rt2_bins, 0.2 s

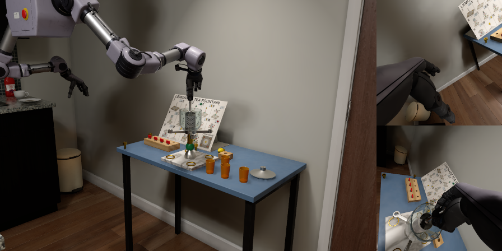R 487 -432 327, 0 1 -100, 73 68 1, 19, tips 15 30 124, 22 64 125, 5 64 125, -12 43 56, -28 40 51. L 346 343 269, 0 0 -100, -100 0 0, 96, tips 15 12 123, 26 -105 124, 5 -106 125, -16 -106 122, -40 -102 103. Base. Camera -673 -1414 562, 74 63 -24, 65 -76 1

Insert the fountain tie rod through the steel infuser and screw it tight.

0 128 128 112 128 128 128 244 128 128 128 128 128 128 128 128 128 128 128 128 128 128 128 128 128 128 128 128 128 0 128 128 128 128 128 128 128 128 128 128 128 128 128 128 128 128 128 128
